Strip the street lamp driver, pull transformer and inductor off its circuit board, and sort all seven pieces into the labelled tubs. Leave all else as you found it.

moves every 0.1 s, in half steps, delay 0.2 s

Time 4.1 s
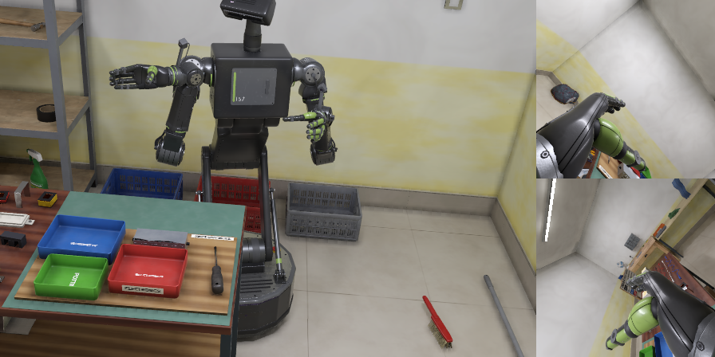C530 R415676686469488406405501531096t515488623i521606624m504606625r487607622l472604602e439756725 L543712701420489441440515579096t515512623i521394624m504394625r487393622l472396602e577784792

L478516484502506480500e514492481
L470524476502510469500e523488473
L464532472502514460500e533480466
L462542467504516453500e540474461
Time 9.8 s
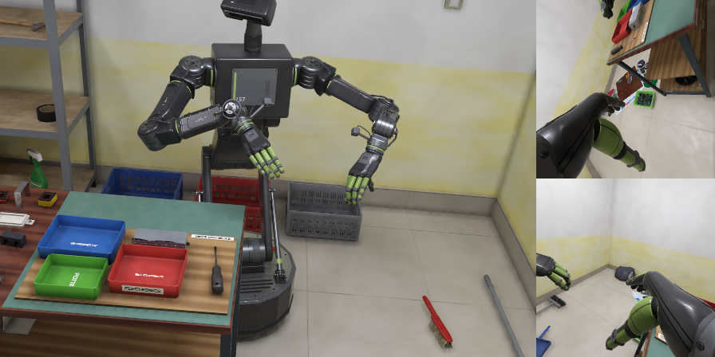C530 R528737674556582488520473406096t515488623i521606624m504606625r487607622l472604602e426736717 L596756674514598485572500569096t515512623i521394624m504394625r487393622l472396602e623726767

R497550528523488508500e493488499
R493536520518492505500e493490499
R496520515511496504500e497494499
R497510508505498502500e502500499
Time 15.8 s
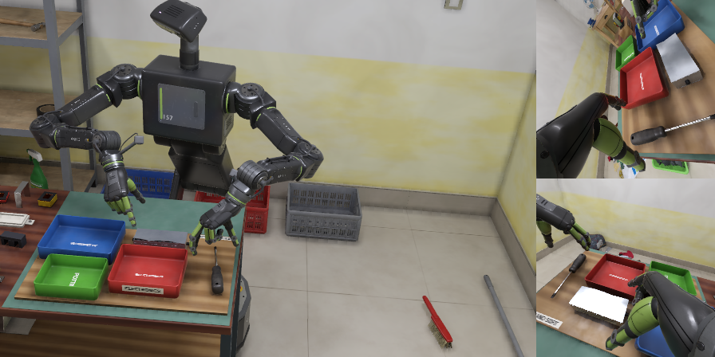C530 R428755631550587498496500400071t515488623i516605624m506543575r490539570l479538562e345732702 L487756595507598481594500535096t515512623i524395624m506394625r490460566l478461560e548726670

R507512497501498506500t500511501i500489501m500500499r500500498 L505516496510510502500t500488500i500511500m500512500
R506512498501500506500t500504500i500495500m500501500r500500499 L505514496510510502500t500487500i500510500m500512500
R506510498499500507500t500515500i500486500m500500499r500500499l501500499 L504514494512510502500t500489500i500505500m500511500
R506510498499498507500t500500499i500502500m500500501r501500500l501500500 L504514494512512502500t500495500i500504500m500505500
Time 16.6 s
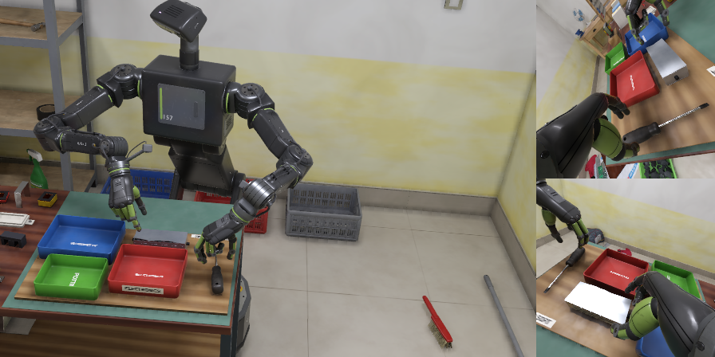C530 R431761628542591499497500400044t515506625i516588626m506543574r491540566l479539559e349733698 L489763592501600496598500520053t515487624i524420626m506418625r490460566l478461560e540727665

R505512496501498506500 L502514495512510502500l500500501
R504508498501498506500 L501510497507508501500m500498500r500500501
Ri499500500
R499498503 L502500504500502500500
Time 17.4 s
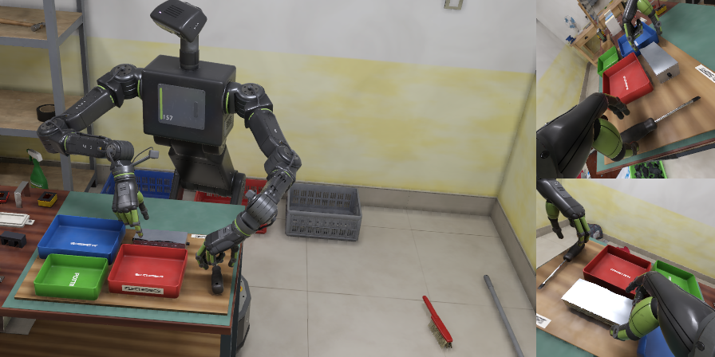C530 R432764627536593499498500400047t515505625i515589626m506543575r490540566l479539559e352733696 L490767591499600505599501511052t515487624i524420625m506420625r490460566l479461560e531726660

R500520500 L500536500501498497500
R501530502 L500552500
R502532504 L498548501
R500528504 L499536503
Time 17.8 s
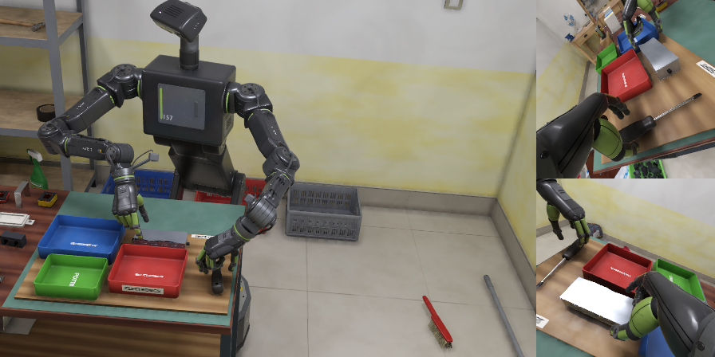C530 R433767627536593499498500400047t515505625i515589626m506543575r490540566l479539559e352734696 L490772591500600505599499512052t515487624i524420625m506420625r490460566l479461560e530727660

R499526507 L499526503
R499522507 L498516505
hold
hold
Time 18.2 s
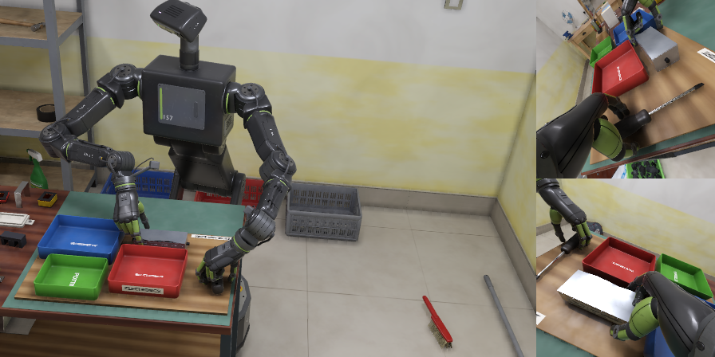C530 R433773627536593499498500400047t515505625i515589626m506543575r490540566l479539559e353738697 L490780590500600506599499512052t515487624i524420625m506420625r490460566l479461560e528730660

L501498502
hold
Rm500500499
Rt500503500i501497500 L499496503t500494500i500505500m500504501
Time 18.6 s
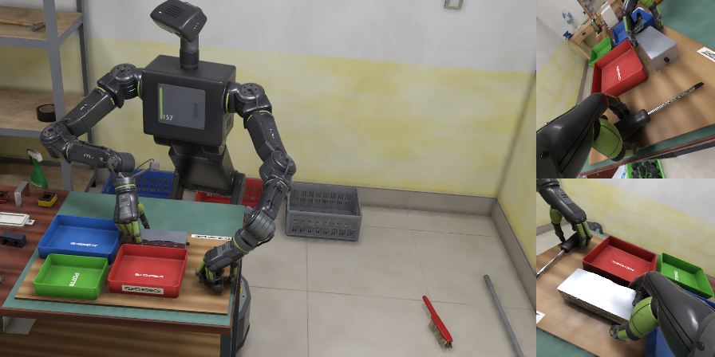C530 R433774627536593499498500400047t515505625i515589626m506543575r490540566l479539559e353738698 L490781590500600505599500512052t515487624i524420625m506420625r490460566l479461560e528731661

Ri500497500 L497490503
Rt500503500 L497486503i500505500m500505500
Rt500503500i500502500 Lt500496500i500505500m500506500
Rt500503500 L499494503t500496500i500505500m500506500
Rt500503500 Li500505500m500505500
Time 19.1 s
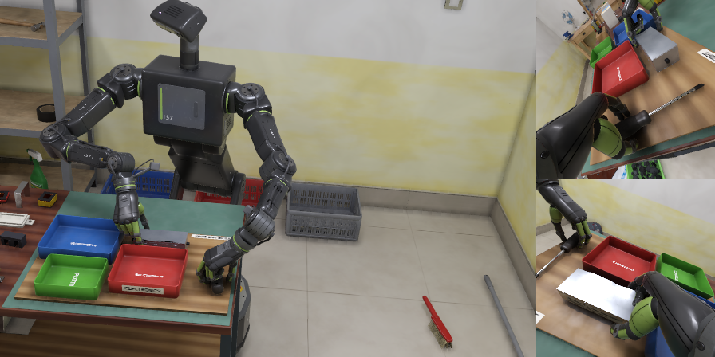C530 R433774627536593499498500400043t515507625i515588626m506543574r490540566l479539559e353738698 L490779590500600505599499512043t515482624i524424625m506423626r490460566l479461560e528730661

Rt500503500i500502500 Lt500496500i500505500m500506500
Rt500503500 Lt500496500i500505500m500506500
Rt500503500 Lt500496500i500505500m500505500
Ri500502500 Lt500501500i500503500m500501500
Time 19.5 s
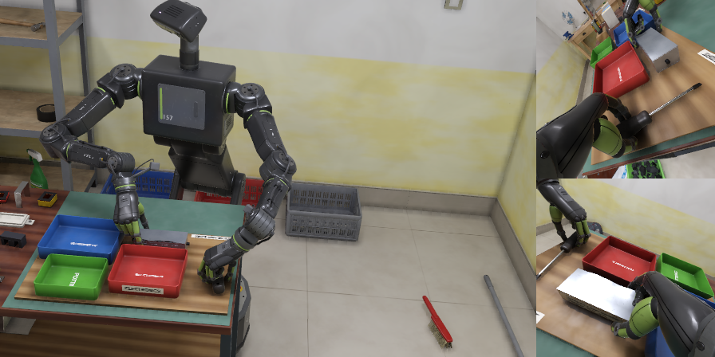C530 R433774627536593499498500400041t515510625i515590626m506543574r490540566l479539559e353738698 L490779590500600505599499512032t515478624i524430625m506430626r490460566l479461560e528730660

Rt500502500 Lt500490498i499504499m500505498r500500499l500500499
Rt500502500 Lt501479494i499509497m500509496r500500497l500500497
Ri500502500 Lt502470490i498513496m500513494l501500497
Rt500500499i500499500 Lr500500497
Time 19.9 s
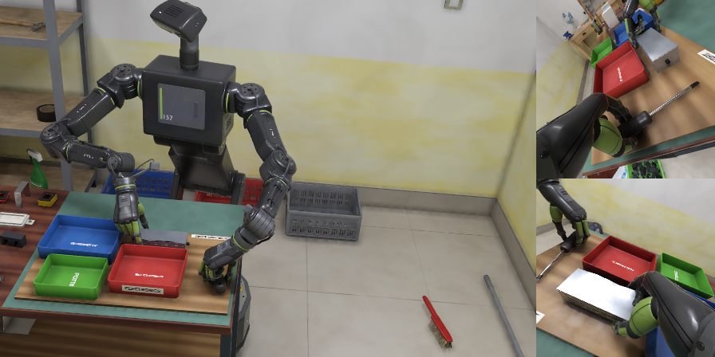C530 R433774627536593499498500400040t515513625i515592626m506543574r490540566l479539559e353738698 L490779590500600505599499512029t515477625i524433626m506433626r490460566l479461560e528730660

Rt500508499i500489501m500500499r500500499l500501499 Li498514496m499514495r500500497l501499498
Rt501518497i501478500m500500497r500500497l500500498 Ll501500498
R499500503500498500500t502527494i502471497l501500497 L499492503r500500497l500500498
R500500504500492500500m500500497r500500497l501500497 L499482503r500500497l500500498
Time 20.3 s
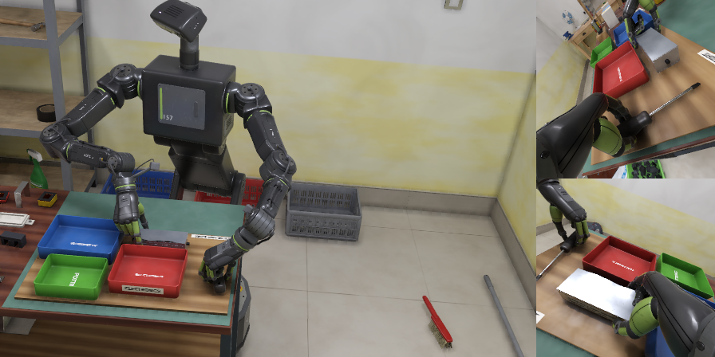C530 R433774627536593499498500400036t515516624i515590626m506544574r490540566l479539559e353738698 L490779590500600505599499512026t515475624i523434625m507434625r490460562l479460556e528730660

R501500506502488499500t501526493i502474496m500500497r500500497 L499468503
R503500507501486497500i503473496m500500497l501500498e494490501 L499452503r500499497l500499498
R504500509499484498500m500500497r500500497l500500498 L501448506500494500500
R504498509500484500500t500524494m501500497l500500498 L507456512501480502500
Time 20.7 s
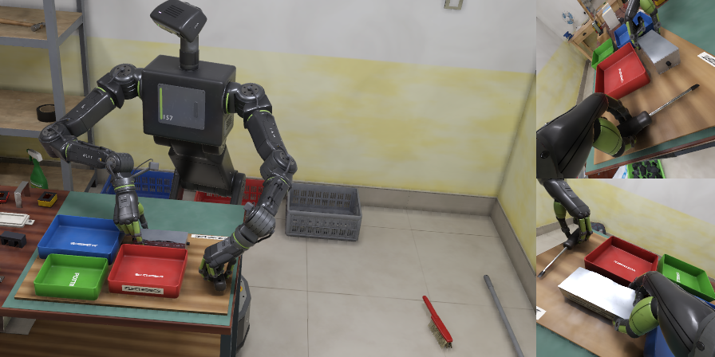C530 R433774627536593501503500400031t516519624i514586626m506544570r490540562l479539556e352738698 L490776590500600505599499512026t515475624i523434625m506434625r490460559l479460554e528729660

R504498509502484499500 L517472519503464501500r499499499l500499498e561504526
R503498507502484499500m500500497r500501497l500501498 L523484527503450503500e579512542
R503498507500484500500 L525494533503440503500e583512551
R503500507500484500500 L527498532503436503500r500498499
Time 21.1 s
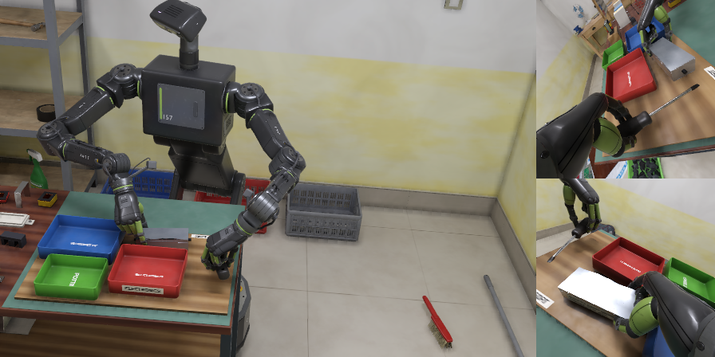C530 R434774629536593505515500401031t516520624i515586626m507544566r490540559l479539553e351736698 L492767592499600506595499531026t515475624i523434625m506434625r490459557l478459551e542728666

R501500508500486500500m500501498r500501499l500501499 L527498532503436503500
R501504506500490500500 L527498532503436503500
R500506504500494500500 L520498531503440503500
Rr500501499l500501500 L511498530503446503500
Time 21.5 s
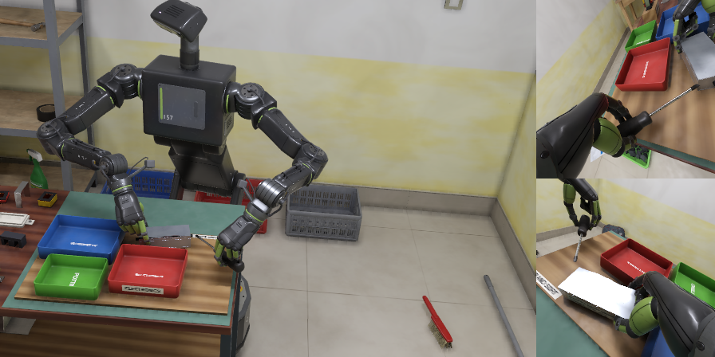C530 R434774630535593509525500403031t516520624i515586626m506544564r490541557l478540552e351735698 L498767598495600507575499566026t515475624i523434625m506434625r490457556l478458551e554729675

L495500528502458504500
L473504529501478502500
L465504524
L477502512
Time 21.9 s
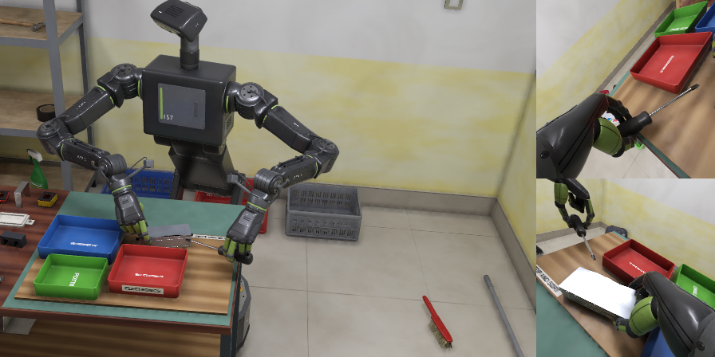C530 R434774630535593509527499404031t516520624i515586626m506545563r490542556l478542551e351735698 L500768604491599505544499590026t515475624i523434625m506434625r490457556l478458551e562728683

hold
R500506504
hold
L494496507
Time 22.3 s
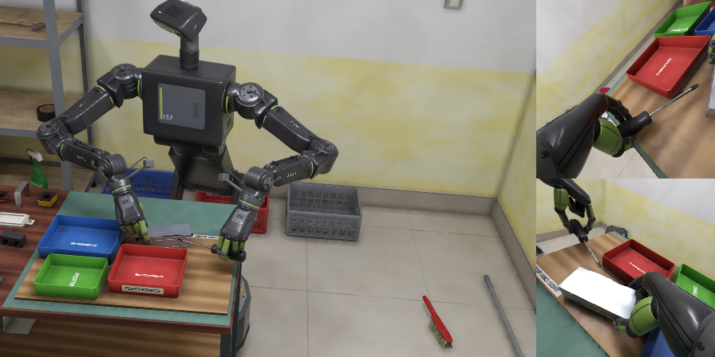C530 R434774630535593509527499404031t517520624i515586626m506545563r490542556l478542551e351735698 L496769607491599505542499591026t515475624i523434625m506434625r490457556l478458551e561729682

L486494513498502496500
L480492515498504494500
L478492514496504495500
L480496513
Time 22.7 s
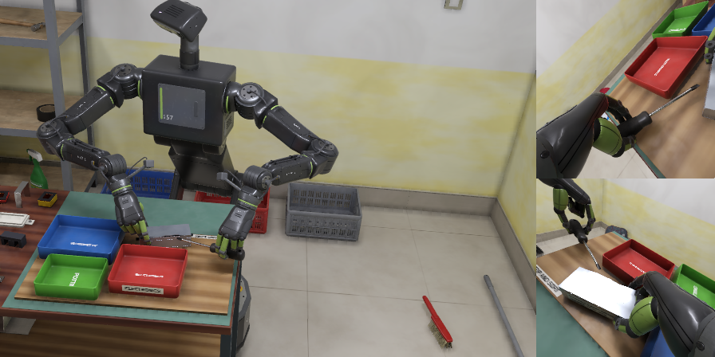C530 R434774630535593509527499404031t517520624i515586626m506545563r490542556l478542551e351735698 L494768608492600505543499590026t515475624i523434625m506434625r490457556l478458551e561729682

L480498513
L481498511
L480498509
L480498509
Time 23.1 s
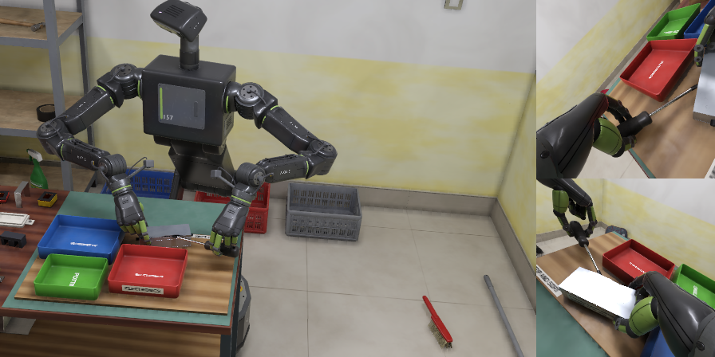C530 R434774630535593509527499404031t517520624i515586626m506545563r490542556l478542551e351735698 L490768610494600503544500590026t515475624i523434625m506434625r490457556l478458551e560729681

L482498510
Rt499525494r499501500 L486498508
L488500507
L490498507
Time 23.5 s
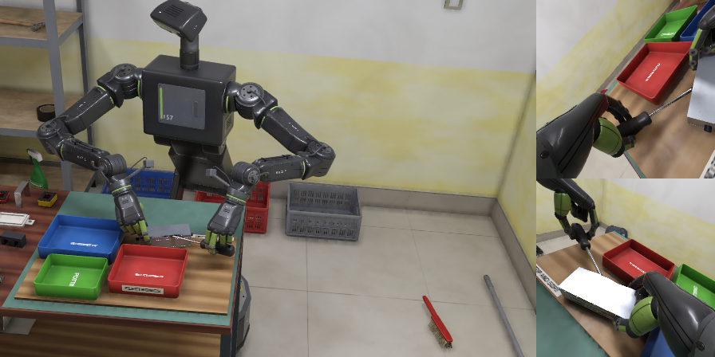C530 R434774630535593509527500404031t516519624i515586626m506545563r490542556l478542551e351735698 L487768611494600503543500590025t514475624i523434625m506434625r490457556l478458551e559730680

Le498494496
hold
Lt505472491
hold
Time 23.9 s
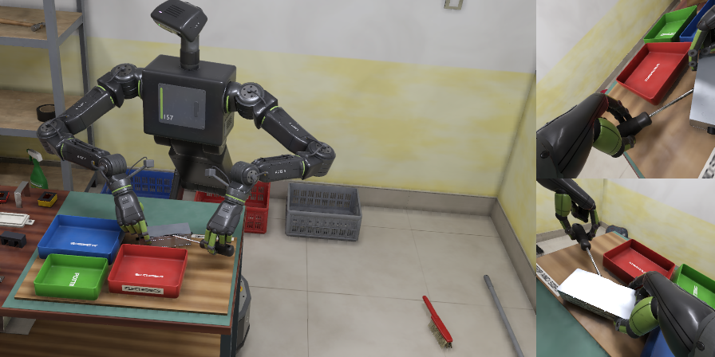C530 R434774630535593510527500404031t515519624i515586626m506545563r489543556l478542551e351735698 L487768612494600503543500590025t514475624i523434625m506434625r490457556l478458551e559730680

L493502505502502504500
L493508505503502507500
L493512505505502511500
L495512504505502511500
L495514504505500511500
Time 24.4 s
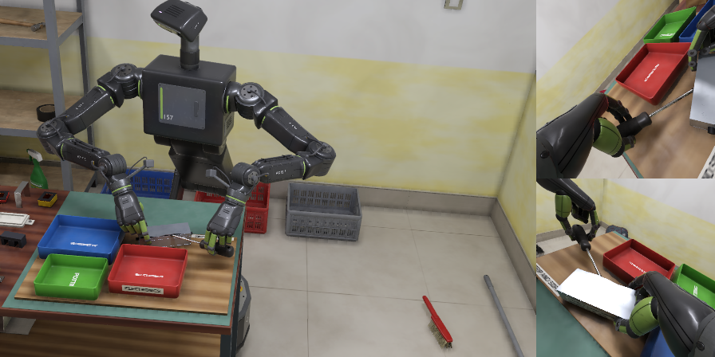C530 R434774630535593510527500404031t515519624i516585626m506545563r489543556l478542551e351735698 L487769612492600504543500590025t514475624i523435625m506434625r490457556l478458551e559730680

Rt503526493 L495514504506500513500
L493516505507500512500t506471490
L500514500505500511500
L502512499505500511500
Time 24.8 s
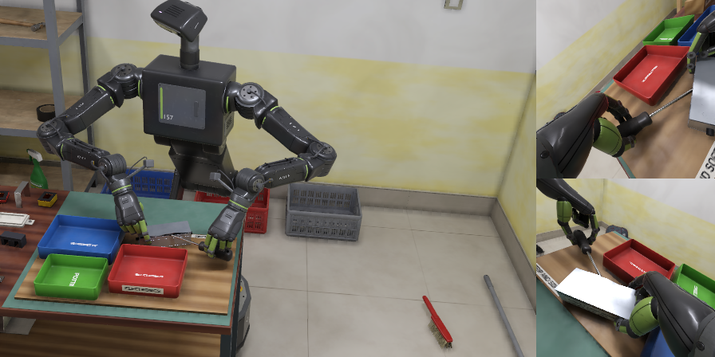C530 R434774630535593510527500404031t514519624i516586626m506545563r489543556l478542551e351735698 L486772612484598508544500590025t515475624i523435625m506435625r490457556l478458551e560731682

L503512501505500511500
L501510502502500510500
L501504502
hold
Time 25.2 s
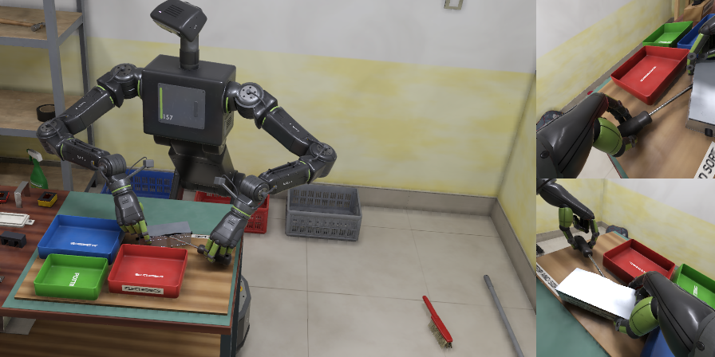C530 R434774630535593510527500404031t515519624i516586626m506545563r489543556l478542551e351735698 L486776612476596511544500590025t516475624i523435625m506435625r490457556l478458551e561733683

hold
Lt502471490m500512495
L501492502500500496500
L503480501496500486500
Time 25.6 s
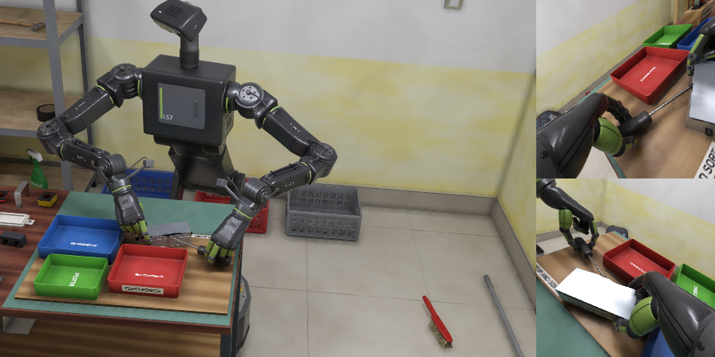C530 R434774630535593510527500404031t515519624i516586626m506545563r489543556l478542551e351735698 L486777612474596511544501590025t517475624i523434625m506435625r490457556l478458551e561733684

L509476496494500485500
L518482492495500489500
L532486488497500493500
L543478484498500494500
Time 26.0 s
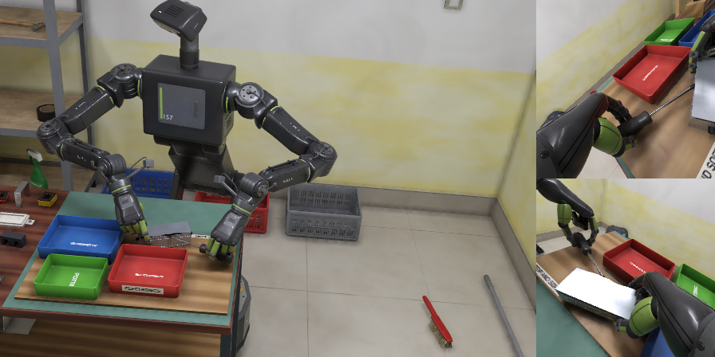C530 R434774630535593510527500404031t515519624i516586626m506545563r489543556l478542551e351735698 L488774611481598509544500590025t516475624i523435625m506435625r490457556l478458551e561732683

Rt504526494i501474497 L543472479498506494500
L531474476495518493500
L514480472495534493500
L495486469496548495500
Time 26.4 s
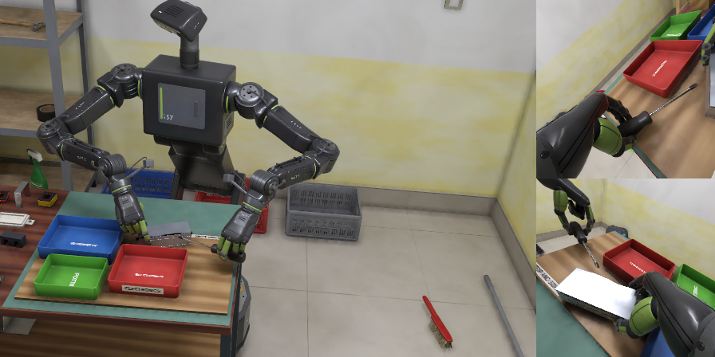C530 R434774630535593510527500404031t515519624i516586626m506545563r489543556l478542551e351735698 L497769606487599507549500587025t516475624i523435625m506435625r490457556l478458551e562729683

R499504503 L484492468497558497500
R499500503500504500500 L479494468497560499500
R500498504500510500500 L479492468497560497500t501471490
R500498509500516500500 L481492467497562497500
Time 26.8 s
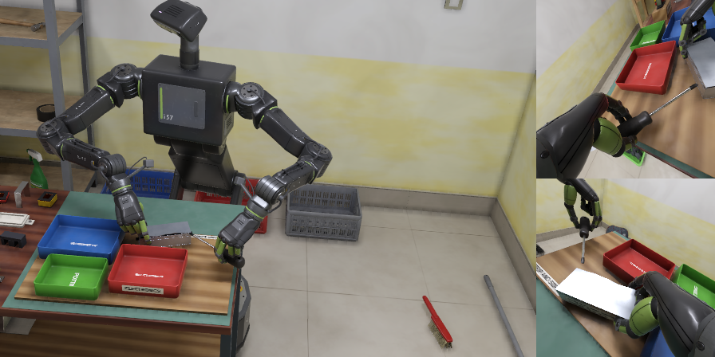C530 R434774630535593510527500404031t515519624i516586626m506545563r489543556l478542551e351735698 L496767600492599509575500566025t516475624i523435625m506435625r490457556l478458551e556729677

R498498512500520500500 L483494470497560497500
R498498512500522500500 L483498475497558497500
R498498510500520500500 L485502480496550495500
R498498512500520500500 L490512487498532496500
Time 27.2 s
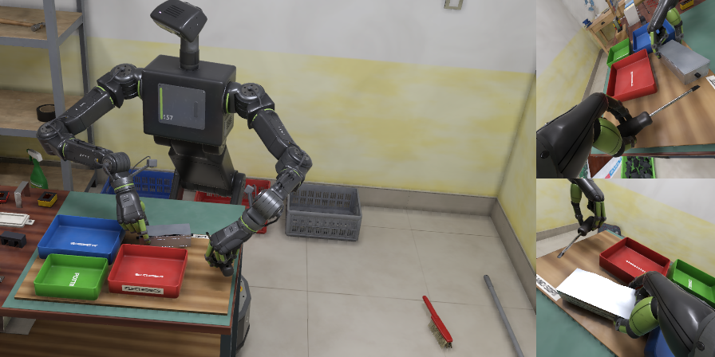C530 R434774632535593505514500401031t515519624i516586626m506545563r489543556l478542551e351737699 L492767592497600510598501522025t515475624i523435625m506435625r490457556l478458551e534726662

R500498511498522501500 L494522492499514498500
R500498511498522501500 L497530499499504498500
R500498511500520500500 L501536502
R502498510500520500500 L500540504
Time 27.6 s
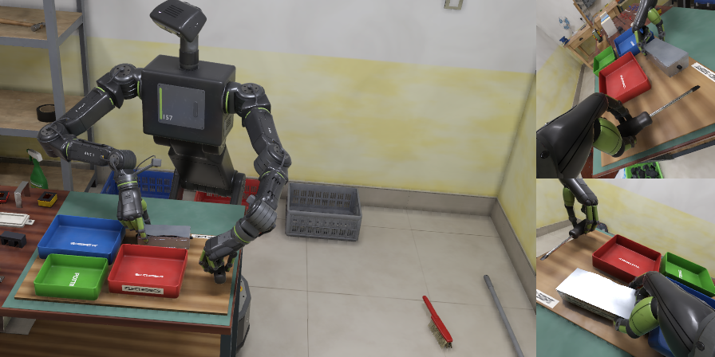C530 R434774633536593500501500400031t516519624i515586626m506545563r489543556l478542551e351738699 L490771590500600509600500506025t515475624i523435625m506435625r490457556l478458551e523723658

R502498510500522500500 L499532503
R500498511500522500500 L500516504
R498498512500522500500
R500498511498520501500e510504493 L498498505
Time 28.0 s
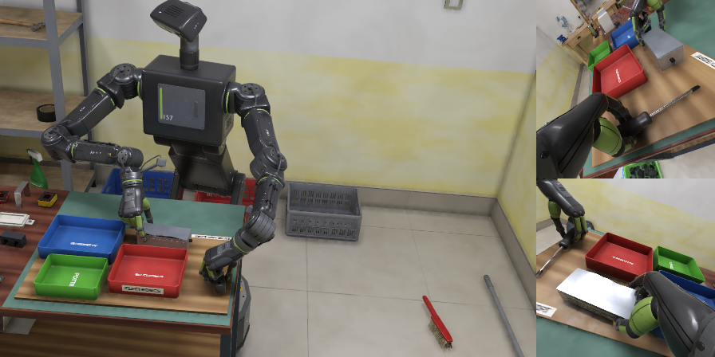C530 R435774635536593495486500401031t516519624i515586626m506545563r489543556l478542551e353740699 L490779590500600509600499506025t515475624i523435625m506435625r490457556l478458551e520726657

R500498511498518501500
hold
R499498503500504500500
hold
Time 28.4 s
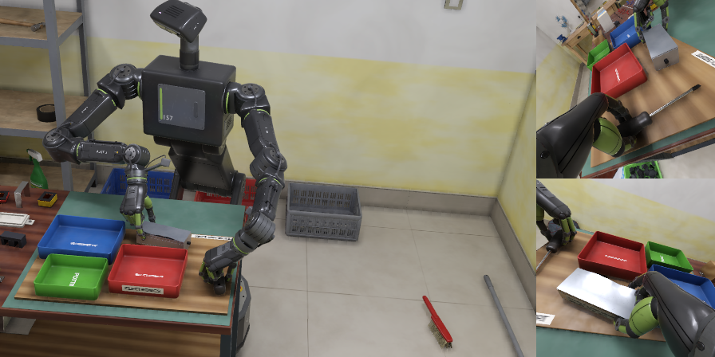C530 R435774636535593490473500404031t516519624i515586626m506545563r489543556l478542551e355742698 L490779590500600509600499507025t515475624i523435625m506435625r490457556l478458551e520726657

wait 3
L498496505
hold
hold
Rt503523494i501476497 L500498504t503474491i499512496m499511496
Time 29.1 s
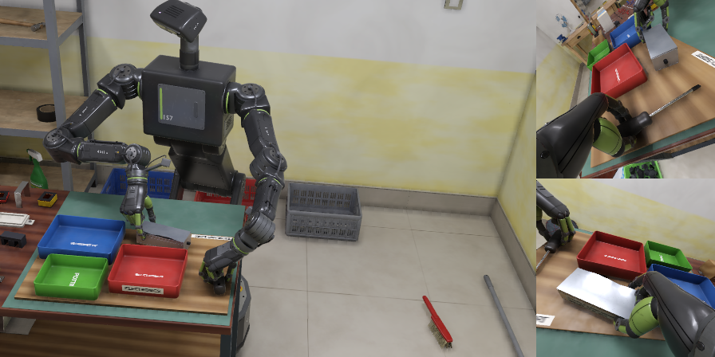C530 R435774636535593490472500404031t516519624i515586626m506545563r489543556l478542551e355742698 L490779590500600509600499506025t515475624i523435625m506435625r490457556l478458551e520726657

Rt501511498i500489500 L500502504t501488497i500505498m500505498
Rt500499500i500501500 Lt500501500i500499500m500499500
Rt500497500i500503500 Lt500503500i499497500m500498500
Rt500496500i500504500 Lt500504500i499496500m500496500
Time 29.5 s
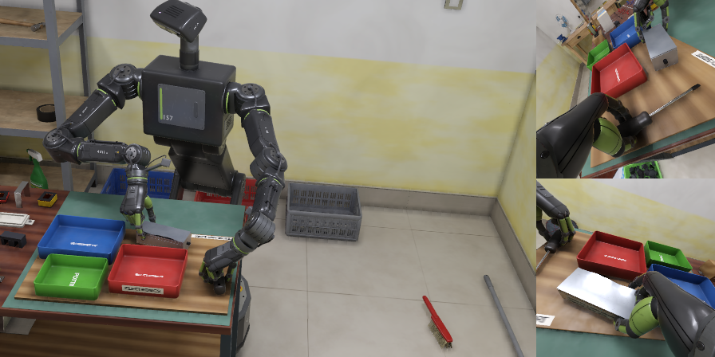C530 R435774636535593490472500404032t516519624i515586626m506545563r489543556l478542551e355742698 L490779590500600509600499507026t515475624i524434625m506434625r490457556l478458551e520726657

R498492501t500485500i500509500m500499504r500499502l500499501 Lt500511500i500487500m500487500r500501502l500501501
R498466501i500506500m500499506r500500504l501498505 Lt500512500i500487500m500486500r500502506l501502505
R500440500t499490500i500501499m500500506r500499504l500499503 L498490505t500508500r500501504l500501504
R517444495499500498500i500495500m500500506r501497504l501499505 L498464505t500502500i500496500m500496500r500503504l500500505
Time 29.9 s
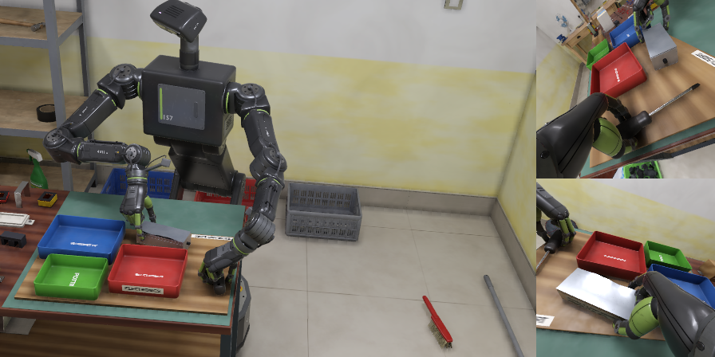C530 R435774636534593490472500404040t516513624i515592626m506544564r490543557l478542551e355742698 L490780590500600509600499507037t515481624i523429625m506429625r490457556l478459551e520727657

R536460489497500497500m500500505r501498504l501499504 L498436505r500502504l500501504
R555480485493500494500t500501500m500499504r500499505e541494474 L496422511501494502500l501501504e532476504
R560490483491500495500i500499500l500499502 L493426520504484505500
R540496491494498496500m500500501l500500501 L486452534508468509500r500500502
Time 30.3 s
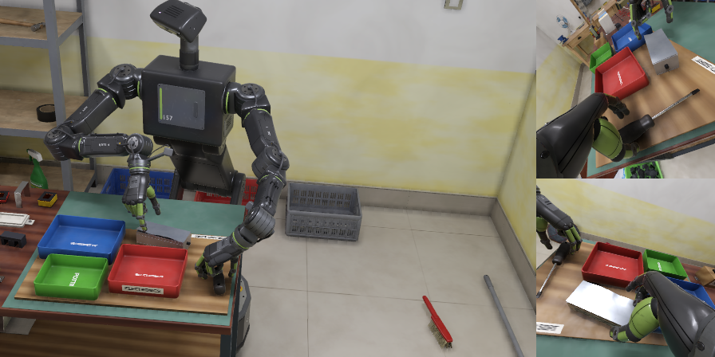C530 R438764634536593489472499404050t515503624i515591626m506544572r490540562l478540557e359738694 L490773590500600509600499506055t515488624i523419625m506418625r490460562l478460557e523725658

Rr500500501 L480480545514454512500r500499501l500500501
R499498503 L476494556516444513500r500499501
L473494559515440515500r500499501
L473494564516438517500e580516559
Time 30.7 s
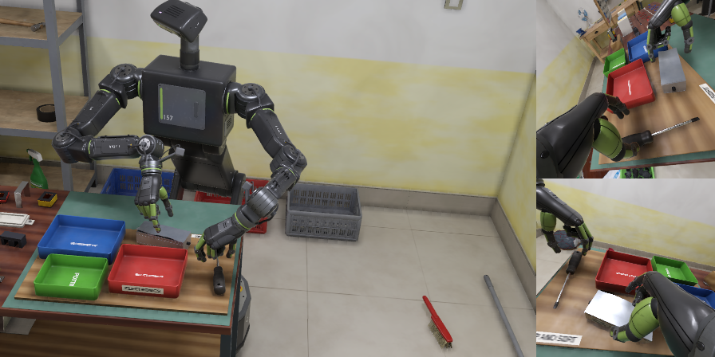C530 R447763632538591486473496404048t515503624i515590626m506543574r490540566l478539559e365738690 L488763596493599514596503528054t515488624i523419625m506418625r490461565l479461559e537727663

L473494564518438516500
L473496564518438516500
L471496565518438516500
L471494565518438516500
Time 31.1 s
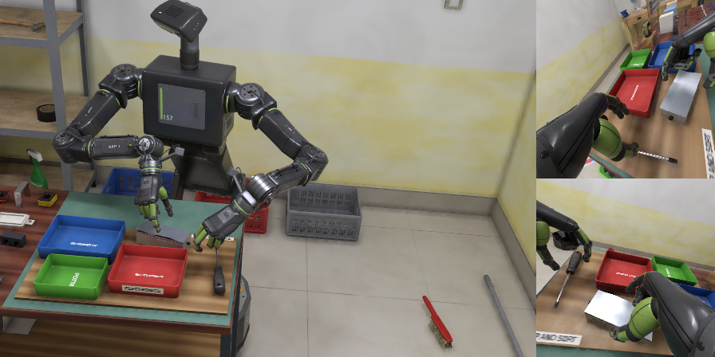C530 R447763632538591486473496404048t515503624i515590626m506543574r490540566l478539559e365738690 L482762608476595518574506568054t515488624i523419625m506418625r490460566l478461560e554731676

L473494564518438516500
L480494545514456512500
L492496521507482506500
L497498503503496501500
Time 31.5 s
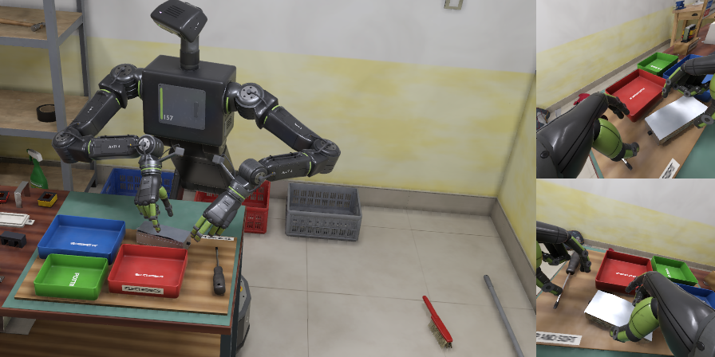C530 R447763632538591486473496404048t515503624i515590626m506543574r490540566l478539559e365738690 L476761621458590514535502594054t515488624i523419625m506418625r490460566l478461560e564729685

L498498501
hold
hold
Lt500501500i500498500m500502499
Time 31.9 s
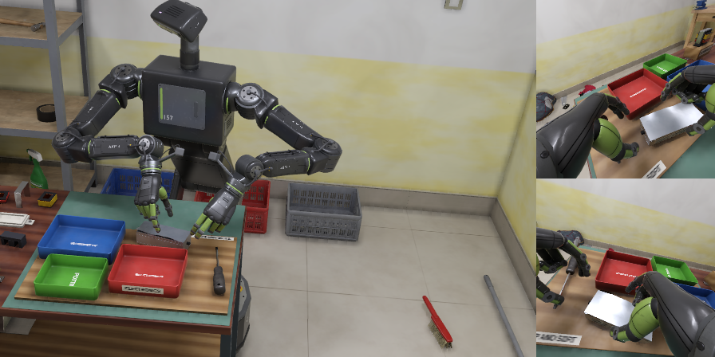C530 R447763632538591486473496404048t515503624i515590626m506543574r490540566l478539559e365738690 L475761623454588513527500596054t515488624i523419625m506418625r490460566l478461560e564729686

Lt500507501i498491501m499516493
Lt500516500i495483500m499529477
Lt500521499i494481499m500533462
Lt500517498i494485498m501521459
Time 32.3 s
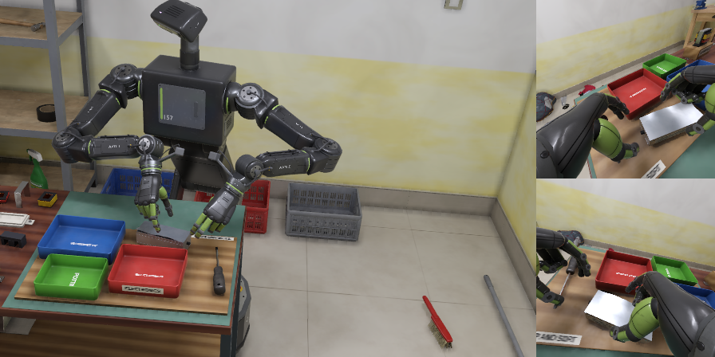C530 R447763632538591486473496404048t515503624i515590626m506543574r490540566l478539559e365738690 L475761624454588513527500596055t515490625i523416626m506423623r490460566l478461560e565729686

Li498492498m500509473
Li498498499m501501489
Lm500500496
hold
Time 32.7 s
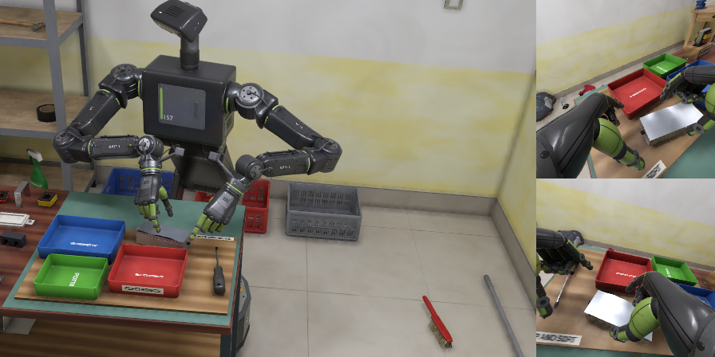C530 R447763632538591486473496404048t515503624i515590626m506543574r490540566l478539559e365738690 L475761624454588513527500596070t515511623i516395624m506456578r490460566l478461560e565729686

R499512503500502500500
R499532503
R499542503
R496540502500500500500
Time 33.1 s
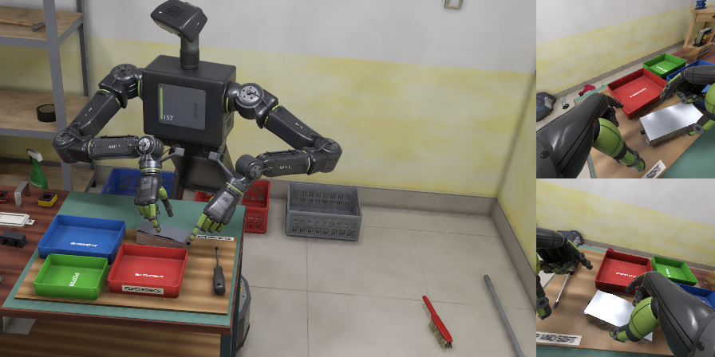C530 R447764632538591485472496404048t515503624i515590626m506543574r490540566l478539559e365739691 L475761624454588513527500596071t515512623i515395624m506456574r490460566l478461560e565729686

R497526503
R499510503
hold
hold
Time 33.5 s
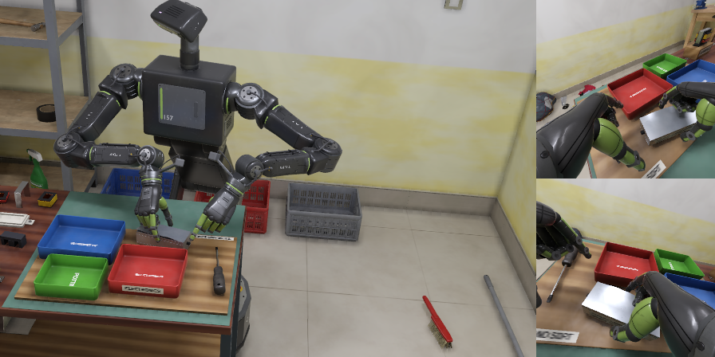C530 R447772632538591486472497404048t515503624i515590626m506543574r490540566l478539559e365743693 L475761624454588513527500596071t515512623i515395624m506456574r490460566l478461560e564729686

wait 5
Rt500502500 Li500502501
Rt500506500i500497499 Lt501489501i500516501
hold
Rt500506500i500496500 Lt500486500i500511500
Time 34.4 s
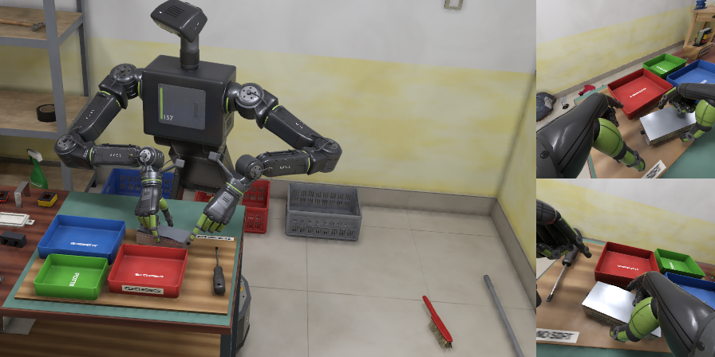C530 R447772632538591486472497404047t515504624i515590626m506543574r490540566l478539559e365743693 L475761624454588513527500596070t515511623i515396624m506456574r490460566l478461560e564729686

Rt500505500i500494500 Lt500494500i500502500m500501499r500500499l501500499
Rt500505500i500494500 Lt500491501i500506501m500500497r500500497l501500497
Ri500495500 Lt500498500i500501500m500501500r500501500l501500500
Rt500503500i500500501 Li500499500m500500501r500500501l500500501
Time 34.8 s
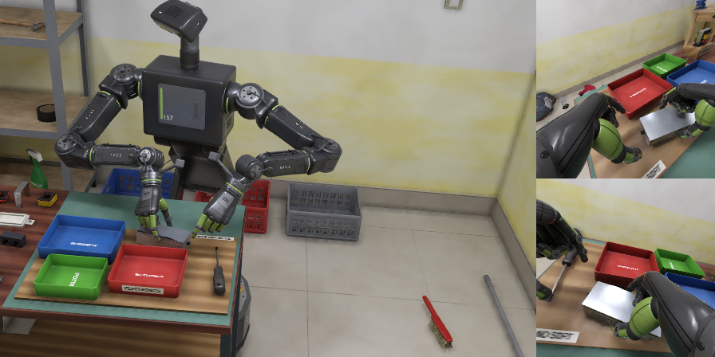C530 R447772632538591486472497404037t515511624i515584625m506543574r490540566l478539559e365743693 L475761624454588513527500596049t515497624i515411625m506456574r490460566l479461559e565729686

Rt500501500i500497500
Rt501504500i501493500m500500498r500500498l500500498
Rm500500497r500500497l501500497
R499488503t500505500i500493500m500500497
R499470503m500500497r500500497l501501498e499480492
